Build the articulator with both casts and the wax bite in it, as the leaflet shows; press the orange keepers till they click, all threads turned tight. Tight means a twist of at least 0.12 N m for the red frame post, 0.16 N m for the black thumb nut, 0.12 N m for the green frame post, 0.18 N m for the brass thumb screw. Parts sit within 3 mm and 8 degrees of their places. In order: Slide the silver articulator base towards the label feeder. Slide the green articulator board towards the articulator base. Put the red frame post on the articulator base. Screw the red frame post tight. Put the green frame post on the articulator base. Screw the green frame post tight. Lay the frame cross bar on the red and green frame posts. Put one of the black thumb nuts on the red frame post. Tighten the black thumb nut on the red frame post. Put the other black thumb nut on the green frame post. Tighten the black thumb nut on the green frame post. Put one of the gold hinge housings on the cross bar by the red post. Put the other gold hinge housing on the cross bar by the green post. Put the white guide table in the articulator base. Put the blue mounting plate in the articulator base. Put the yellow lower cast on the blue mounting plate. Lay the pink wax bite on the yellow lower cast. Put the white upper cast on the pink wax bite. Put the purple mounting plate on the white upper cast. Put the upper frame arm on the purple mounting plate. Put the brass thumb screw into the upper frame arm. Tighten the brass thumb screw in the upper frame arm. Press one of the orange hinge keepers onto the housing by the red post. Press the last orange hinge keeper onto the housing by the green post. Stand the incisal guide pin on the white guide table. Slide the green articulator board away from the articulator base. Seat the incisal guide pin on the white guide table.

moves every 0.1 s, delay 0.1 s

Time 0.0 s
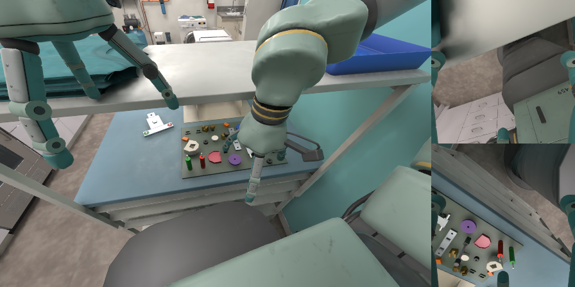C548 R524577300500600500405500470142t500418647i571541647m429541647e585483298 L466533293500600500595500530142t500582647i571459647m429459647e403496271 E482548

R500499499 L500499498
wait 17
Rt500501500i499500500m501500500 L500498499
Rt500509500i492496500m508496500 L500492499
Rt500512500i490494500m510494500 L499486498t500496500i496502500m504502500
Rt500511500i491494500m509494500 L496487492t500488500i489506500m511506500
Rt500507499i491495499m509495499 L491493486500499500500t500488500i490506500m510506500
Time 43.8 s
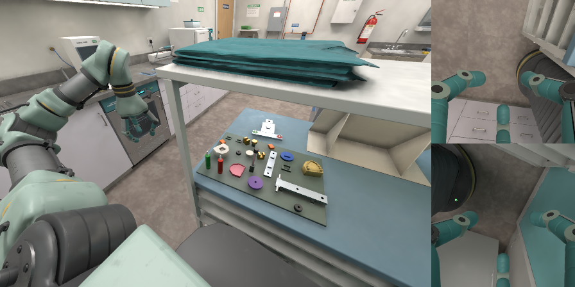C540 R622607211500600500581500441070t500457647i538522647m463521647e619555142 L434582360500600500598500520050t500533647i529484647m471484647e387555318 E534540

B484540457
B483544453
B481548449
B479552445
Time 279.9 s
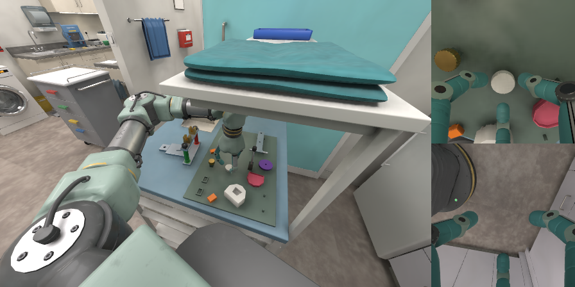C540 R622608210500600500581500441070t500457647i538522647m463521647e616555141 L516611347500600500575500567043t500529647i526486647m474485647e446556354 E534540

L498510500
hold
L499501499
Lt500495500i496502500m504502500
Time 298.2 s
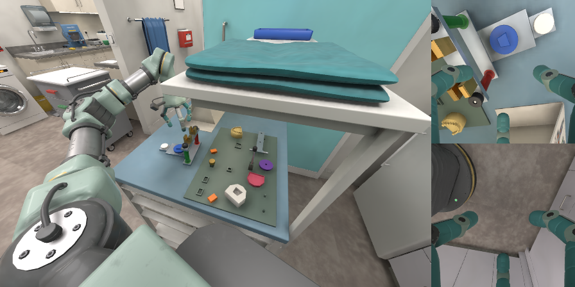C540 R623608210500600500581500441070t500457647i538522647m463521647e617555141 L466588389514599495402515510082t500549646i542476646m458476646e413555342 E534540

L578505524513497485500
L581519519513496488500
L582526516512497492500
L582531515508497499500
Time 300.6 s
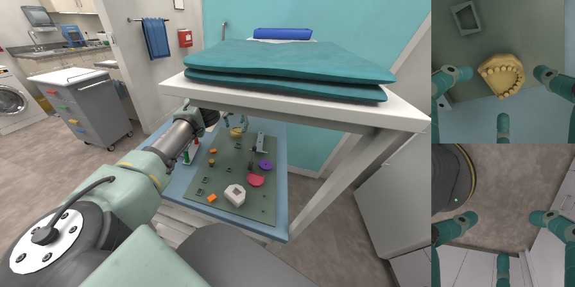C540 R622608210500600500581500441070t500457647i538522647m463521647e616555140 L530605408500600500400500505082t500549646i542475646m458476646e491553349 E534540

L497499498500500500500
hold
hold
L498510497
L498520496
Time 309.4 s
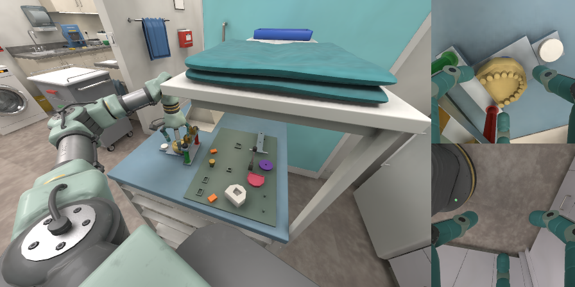C540 R622608210500600500581500441070t500457647i538522647m463521647e617555141 L461604377500600500403500523080t500548647i541476647m458476646e405559337 E534540

L466478455484536502500
L470485442482541501500
L482491433481543500500
L500496430480543499500
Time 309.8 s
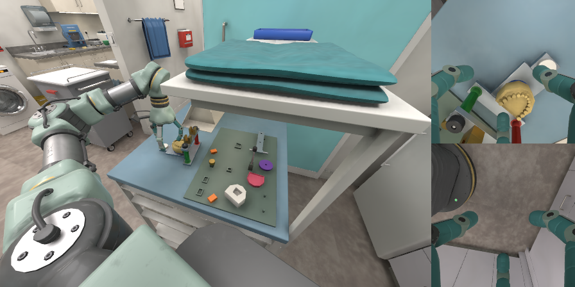C540 R622608210500600500581500441070t500457647i538522647m463521647e617555141 L451596364495599485417504556080t500549647i542476647m458476646e399555332 E534540

L519499432480543498500
L537501438480543497500
L552503446480543495500
L563504455481543493500
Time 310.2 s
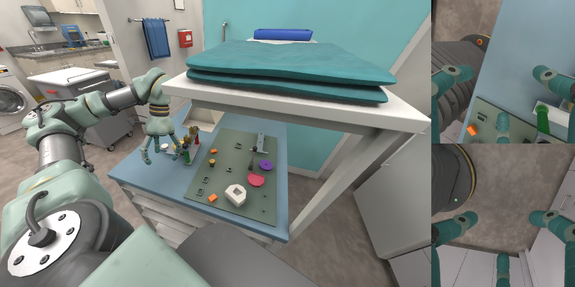C540 R623608211500600500581500441070t500457647i538522647m463521647e617555141 L454595342485594469454521586081t500549647i542476647m458476646e400554333 E534540

L571506464481543491500
L576506473483543488500
L579507480485542486500
L580507487488542483500
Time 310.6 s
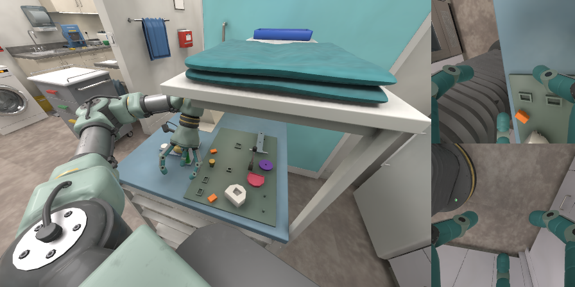C540 R622608211500600500581500441070t500457647i538522647m463521647e617555141 L476597328475588459502542591081t500549647i542476647m458476646e422557347 E534540

L580508493491542481500
L579508500495542479500
L577508504499541478500
L573508509504540477500
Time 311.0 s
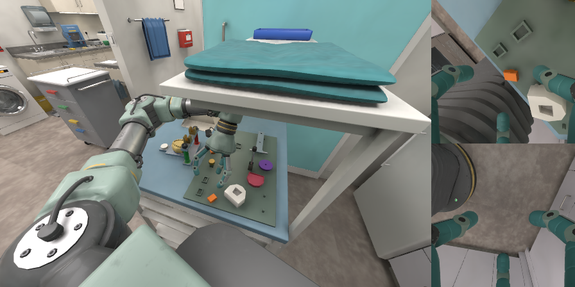C540 R622608210500600500581500441070t500457647i538522647m463521647e616555141 L502600325472588462552547571081t500549647i542476647m458476646e449558354 E534540

L569510512509539476500
L563511515514538475500
L557513517517536476500
L545516516517531480500
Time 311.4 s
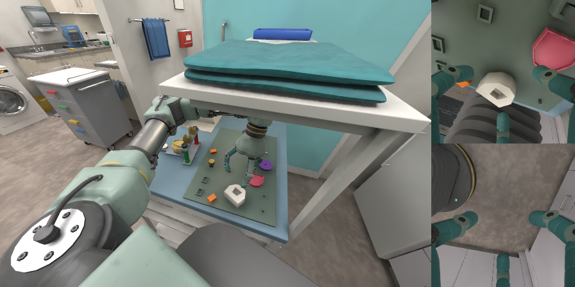C540 R622608210500600500581500441070t500457647i538522647m463521647e616555141 L526603329483596479588525541081t500549647i542476647m458476646e468555355 E534540

L529520512514522485500
L515518507510513490500
L505512503
hold
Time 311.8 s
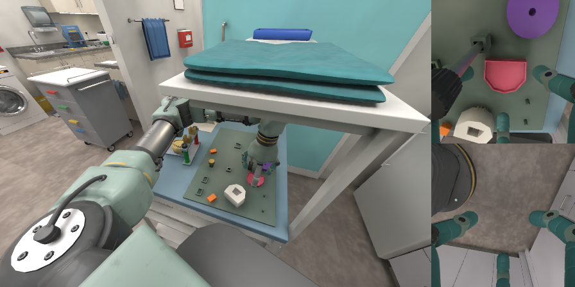C540 R622608210500600500581500441070t500457647i538522647m463521647e616555141 L539610334498600498599502515081t500549647i542476647m458476646e472557354 E534540

hold
hold
hold
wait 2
L498499500
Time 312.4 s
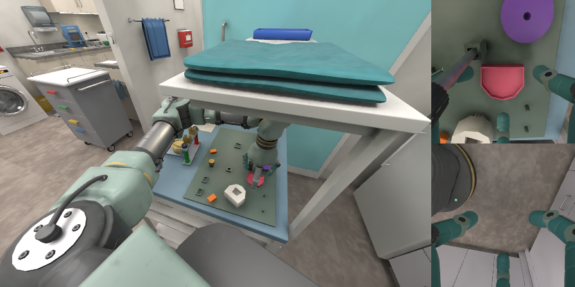C540 R622608210500600500581500441070t500457647i538522647m463521647e616555141 L540611335500600500599500513081t500549647i542476647m458476646e472558354 E534540

hold
L498499500
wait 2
L498505500
L498512500
L497516500
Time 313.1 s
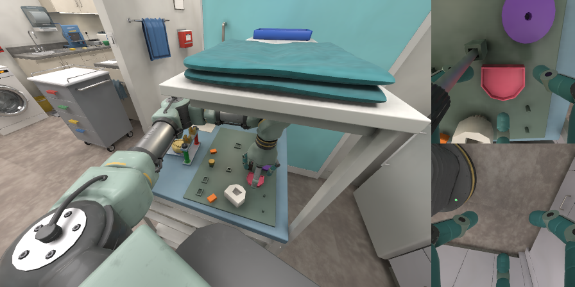C540 R622608210500600500581500441070t500457647i538522647m463521647e616555141 L540612335500600500599500513081t500549647i542476647m458476646e472558354 E534540

L498515499
L498510499
hold
hold
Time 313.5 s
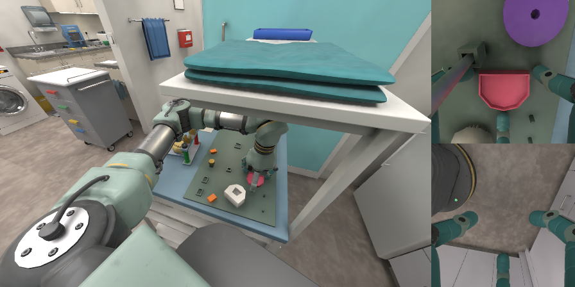C540 R622608210500600500581500441070t500457647i538522647m463521647e616555141 L539617335500600500599500513081t500549647i542476646m458476646e472561354 E534540

Lt500496500i496502500m504502500
Lt500488500i489506500m510506500
L499501500t500488499
Lt500494500i489506500m510506500
Li497501500m501500500
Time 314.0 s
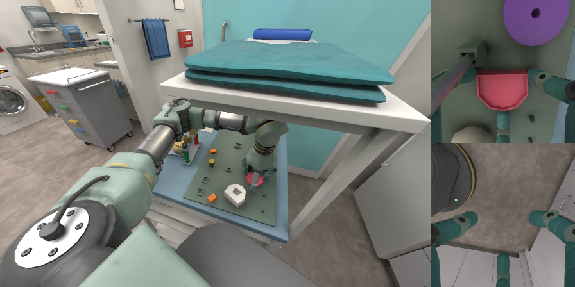C540 R622608211500600500581500441070t500457647i538522647m463521647e616555141 L539617335500600500599500513067t500540647i538478647m464479647e472561354 E534540

Lt500495499i494504499m503502499
Lt500492498i491506498m506503499
Lm506503499
Lt500492498i490508498m508504498
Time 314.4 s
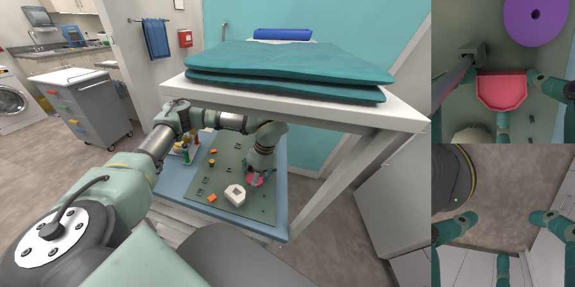C540 R622608211500600500581500441070t500457647i538522647m463521647e616555141 L539617335500600500599500513065t500538647i537478647m465480646e472561354 E534540

hold
Lm507504499
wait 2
L499495499
L497488500500501498500
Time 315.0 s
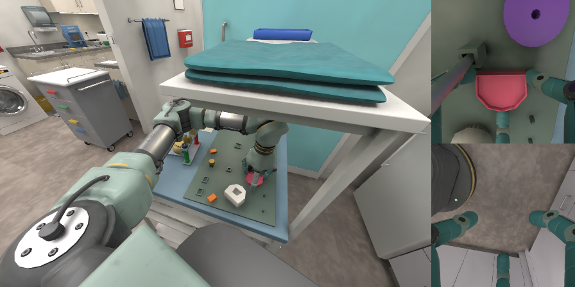C540 R622608211500600500581500441070t500457647i538522647m463521647e616555141 L539617335500600500599500513064t500538646i537478647m467480646e472561354 E534540

L486479505501506492500
L471472511501512484500
L451468518501519478500
L437467522501524476500
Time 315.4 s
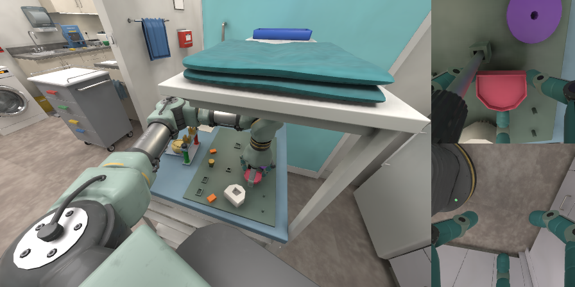C540 R622608210500600500581500441070t500457647i538522647m463521647e616555141 L536612336507600501599493508064t500538646i537478647m467480646e464559355 E534540

L428467523501526479500i491509498m506502499
L425467522500527484500
L426466520498527490500
L427465518497528494500
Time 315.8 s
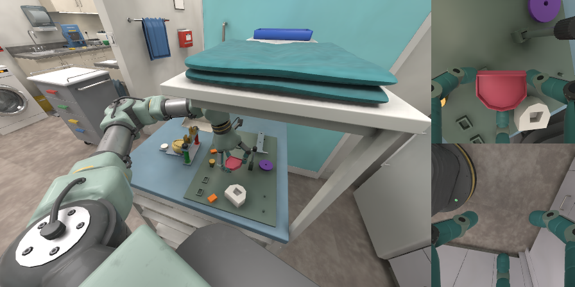C540 R622608210500600500581500441070t500457647i538522647m463521647e617555140 L516601343531595496593469480064t500538646i538479647m467480646e429559349 E534540

L428463517497528498500
L427462515498529501500
L428462516499529504500
L429463517499529506500
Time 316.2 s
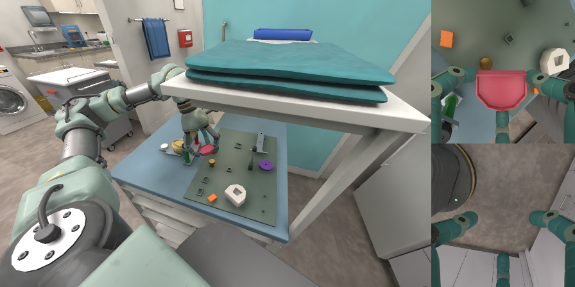C540 R622608211500600500581500441070t500457647i538522647m463521647e617555141 L491589350532593483580464453064t500538646i538479647m467480646e408554339 E534540

L432469524501528507500
L438479531504527508500
L454501542507527509500i490508498m504503499
L471523549511526510500
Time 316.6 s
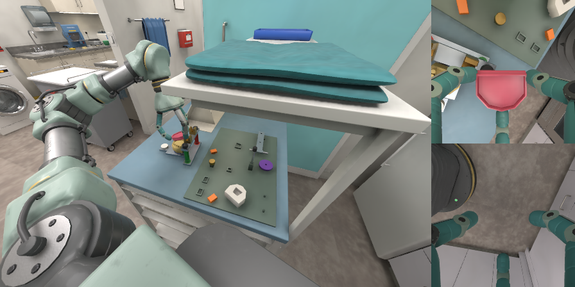C540 R623608211500600500581500441070t500457647i538522647m463521647e617555141 L468579357520595476563469429064t500538646i538479647m467480646e402549335 E534540

L488544549516526510500
L498555543520525509500
L503553528519520507500
L503543514515514505500
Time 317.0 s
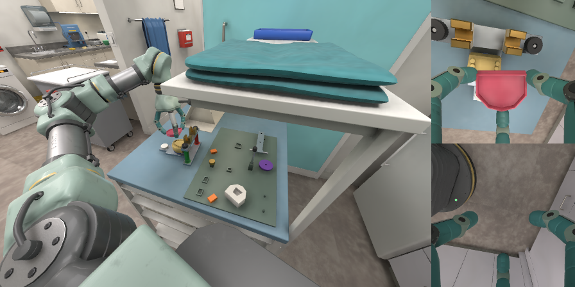C540 R623608211500600500581500441070t500457647i538522647m463521647e617555141 L460590373505599487541486410064t500538646i538479647m467480646e405549337 E534540

L502526504509507502500
L501512501
hold
hold
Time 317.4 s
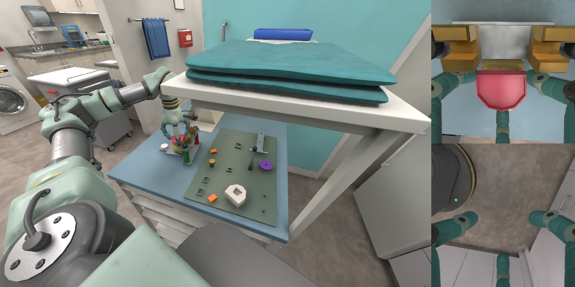C540 R622608210500600500581500441070t500457647i538522647m463521647e617555141 L461601377500600499530499405064t500538646i538479647m467480646e405553336 E534540

hold
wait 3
L500499498
hold
hold
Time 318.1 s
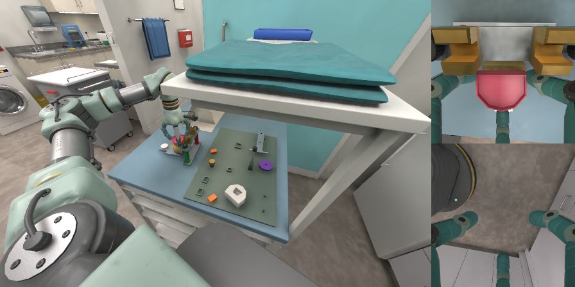C540 R622608211500600500581500441070t500457647i538522647m463521647e617555141 L461602377500600500530500405064t500538646i538479647m467480646e405553336 E534540

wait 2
L499500498
L499501496500501500500
L499503496
L499504497
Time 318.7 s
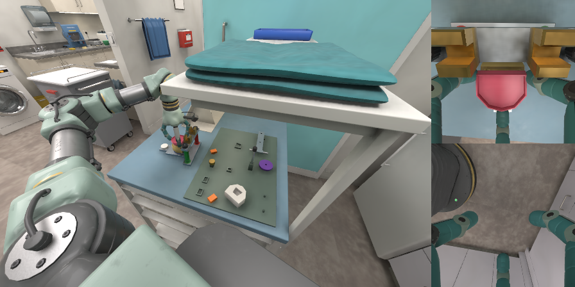C540 R622608210500600500581500441070t500457647i538522647m463521647e617555141 L461602377500600500529500404064t500538646i538479647m467480646e404553336 E534540

L499504499
L499504499
L500504499
L500504499
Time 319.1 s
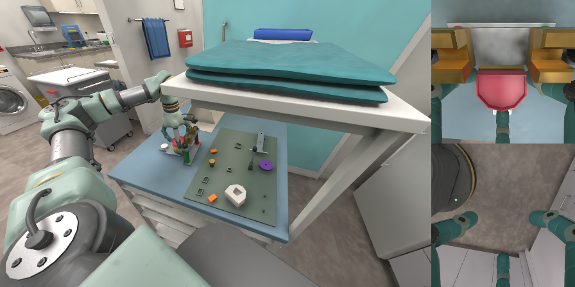C540 R622608210500600500581500441070t500457647i538522647m463521647e617555141 L461604376500600500529500404064t500538646i538479647m467480646e404554336 E534540

hold
hold
L499501499
hold
hold
L500499499
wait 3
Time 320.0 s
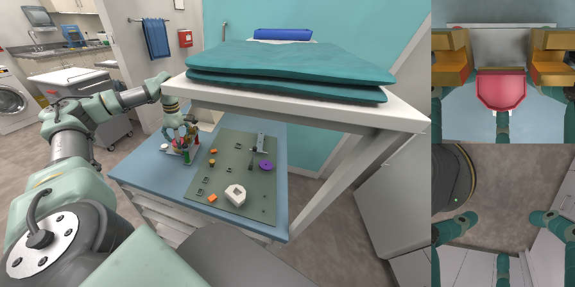C540 R623608211500600500581500441070t500457647i538522647m463521647e617555141 L461605377500600500529500404064t500538646i537479647m467480646e404554336 E534540

hold
L499499499
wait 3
Lt500497499i495504499m502501499
L500499499t500499500i499500500m501500500
Lt500501500i501499500m499499500
Lt500503500i502499500m497499500
Lt500504500i503499500m496498500
Lt500506500i504498500m496498500
Li502499500m497498500
Li499500500m498499500
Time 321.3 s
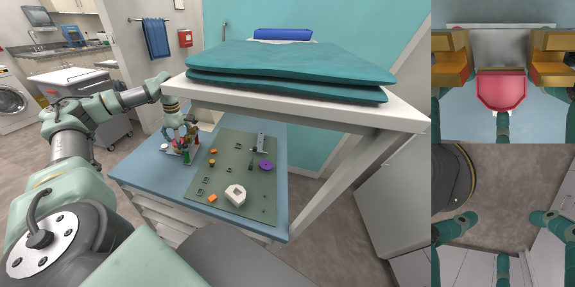C540 R622608211500600500581500441070t500457647i538522647m463521647e617555141 L461605376500600500529500404073t500543647i541477647m463478646e404554336 E534540

L499494499
L499487499m499500500
L498476499498500494500t500509500i506496500m492496500
L496467498494500484500t500517500i514492500m485492500
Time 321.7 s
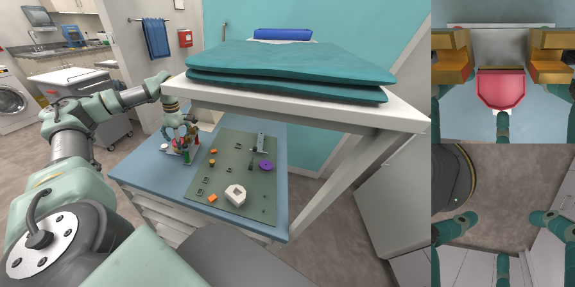C540 R622608210500600500581500441070t500457647i538522647m463521647e617555141 L461603376500600500529500404076t500546647i540476647m461477646e404554336 E534540

L494456495488501475500
L492445490483501472500
L496445480481502477500
L505456468481503486500
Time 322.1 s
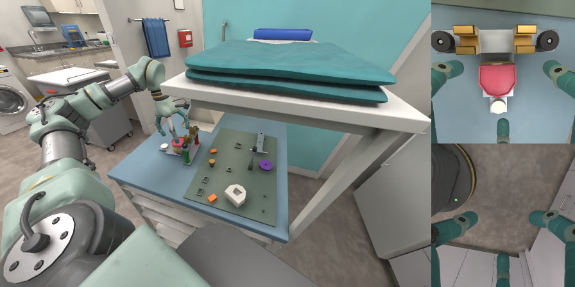C540 R622608210500600500581500441070t500457647i538522647m463521647e617555141 L460590375522597489527483405107t500562647i553469647m447470646e400552333 E534540

L519478457482504498500
L534501449482505510500
L545519446483507521500
L552529446484508529500
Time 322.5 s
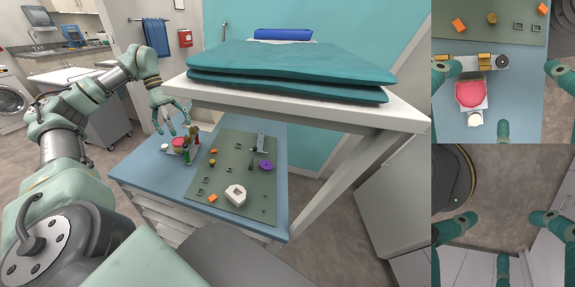C540 R623608211500600500581500441070t500457647i538522647m463521647e617555141 L465580362529590468521461410108t500562647i554469647m446469646e402551334 E534540

L555533448488509533500
L558533449493509534500
L559532450499509530500
L560531450505508525500
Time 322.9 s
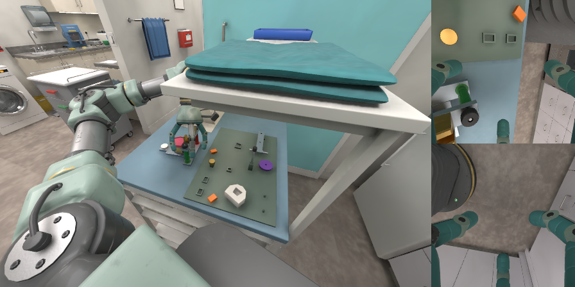C540 R622608211500600500581500441070t500457647i538522647m463521647e617555141 L482591344493588453528456415108t500562647i554469647m446469646e421551346 E534540

L560529451513507515500
L560527452521505503500
L555523455526503490500
L548519460528501479500
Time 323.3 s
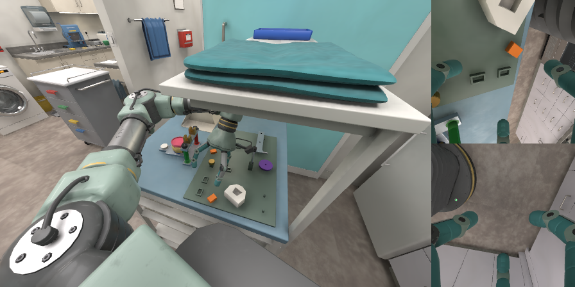C540 R622608210500600500581500441070t500457647i538522647m463521647e616555140 L501601328469588465528473408108t500562647i554469647m446469646e449555354 E534540

L537513468525500475500
L526508478520500476500
L515503487513500482500
L507501494507500489500
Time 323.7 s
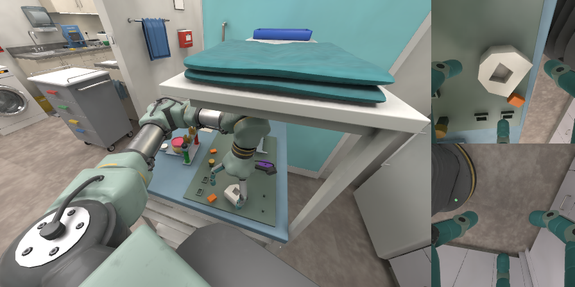C540 R622608210500600500581500441070t500457647i538522647m463521647e616555141 L516607318491599494523496403109t500562647i554469647m446469646e461561355 E534540

hold
L500499499
hold
hold
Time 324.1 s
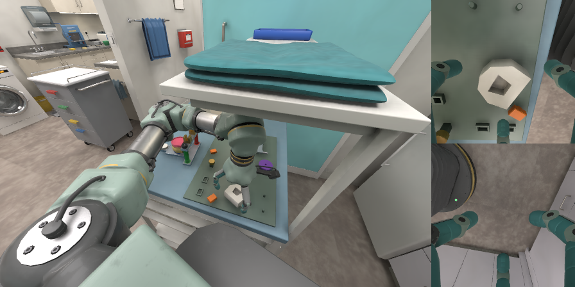C540 R622608211500600500581500441070t500457647i538522647m463521647e616555141 L519608316500600500523500403109t500562647i554469647m446469646e462563355 E534540

hold
hold
L498499501
L497500501
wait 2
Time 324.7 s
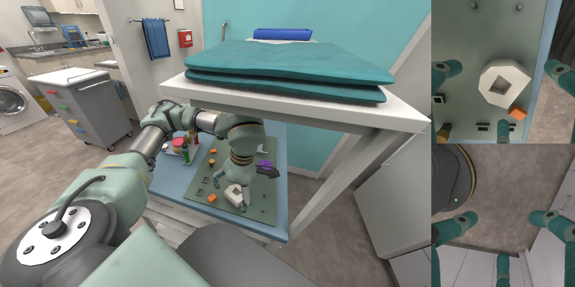C540 R622608210500600500581500441070t500457647i538522647m463521647e616555141 L519608316500600500523500403109t500562647i554469647m446469646e461562355 E534540

hold
hold
L499506500t500489500i493504500m508505500e501508499
L499513500t500485500i490506500m511506500
L499513500t500488500i490506500m511506500
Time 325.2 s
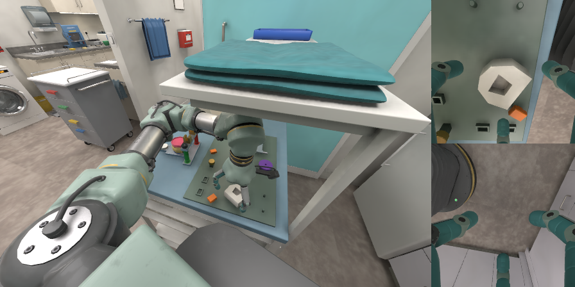C540 R622608210500600500581500441070t500457647i538522647m463521647e616555141 L518609316500600500523500403099t500556647i551470647m450472646e461563355 E534540

L499508500t500495500i490506500m511506500
Li490506500m511506500
Lt500498500i490506500m510506500
Lt500490500i491505500m504502500
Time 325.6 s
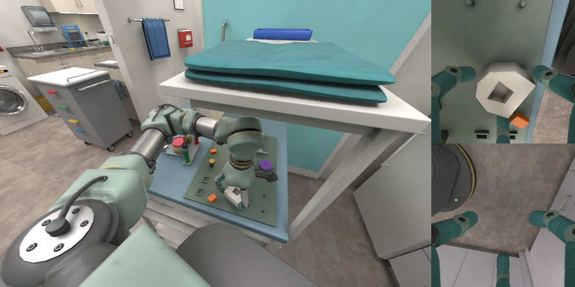C540 R622608210500600500581500441070t500457647i538522647m463521647e616555141 L519612317500600500523500403074t500548647i538478647m463479646e461566355 E534540

Lt500488500i496503500m499499500
Lt500499500m503502500
Lt500498499i492505498m511507498
L498499500t500494498i486508496m516511496
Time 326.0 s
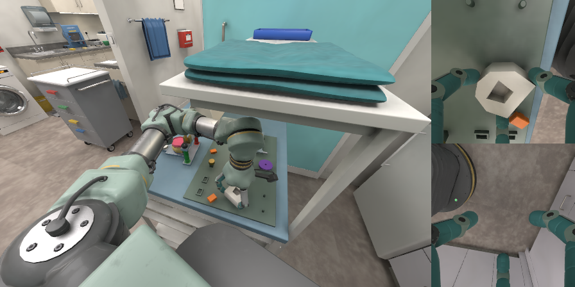C540 R622608210500600500581500441070t500457647i538522647m463521647e616555141 L519612317500600500523500403067t500544647i534480647m465479647e461566355 E534540

Lt500490498i485508496m516510496
Lt500489498i487506496m514509496
hold
Lm513509496
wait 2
L499493500
L499487501500499499500
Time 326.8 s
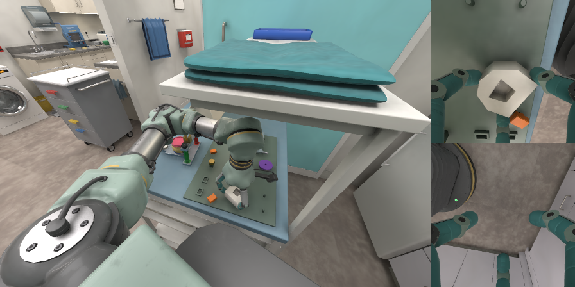C540 R622608210500600500581500441070t500457647i538522647m463521647e616555141 L518612317500600500523500403064t500545647i532481646m467481646e461566355 E534540

L499484511498494493500
L499484523495486486500
L496484540490477480500
L491482553487470477500
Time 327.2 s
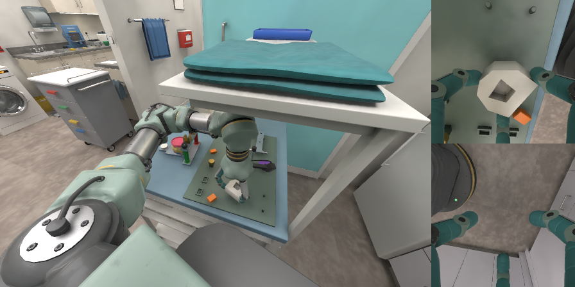C540 R622608211500600500581500441070t500457647i538522647m463521647e616555141 L519607321509600497532494405064t500545647i532481646m467481646e455565355 E534540

L483478562485465479500
L476473564484462484500
L467466562483460491500m513510496e449498483
L459460557483458498500e462487487
